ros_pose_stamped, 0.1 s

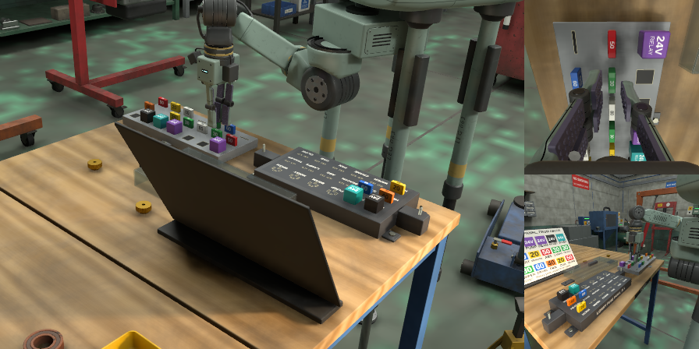R 526 -12 933, 0 0 -100, 93 36 0, 21. Base. Camera 1104 1175 1487, -45 -76 -47, -87 49 5
pose: {position: {x: 0.5263, y: -0.0116, z: 0.9332}, orientation: {x: -0.564, y: -0.826, z: -0.002, w: 0.001}}
gripper: {position: 0.0209}
base: {forward: 0.0000, left: 0.0000, turn_left: 0.000}

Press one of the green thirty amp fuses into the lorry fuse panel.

pose: {position: {x: 0.5264, y: -0.0107, z: 0.9306}, orientation: {x: -0.564, y: -0.826, z: -0.002, w: -0.002}}
base: {forward: -0.0001, left: -0.0001, turn_left: 0.000}
